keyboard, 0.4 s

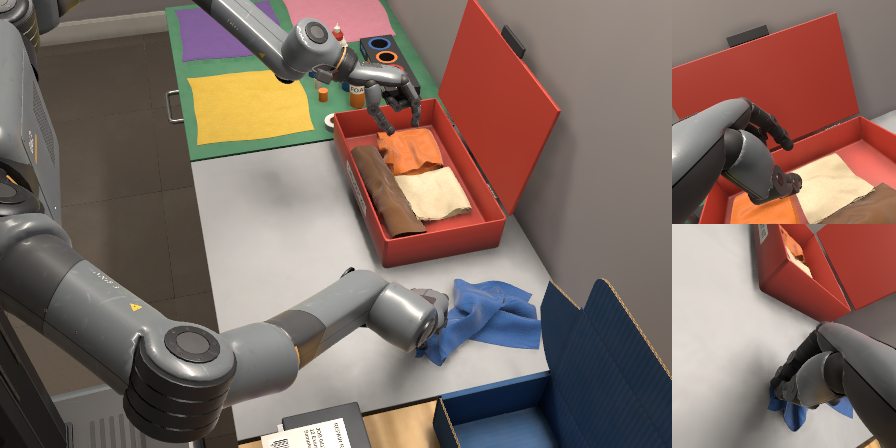R 141 954 666, 15 99 -2, 33 -3 94, 0, tips 14 42 124, 24 48 124, 6 45 64, -14 43 57. L 125 812 1044, 37 88 -30, -92 31 -22, 16, tips 17 -24 124, 26 -69 125, 6 -44 75, -13 -41 67. Base. Camera 971, 0 72 69, 100 -1 0

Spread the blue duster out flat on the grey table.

R> a41 r1 s3 q1 j4 middle 0 0 2 ring 0 -1 3
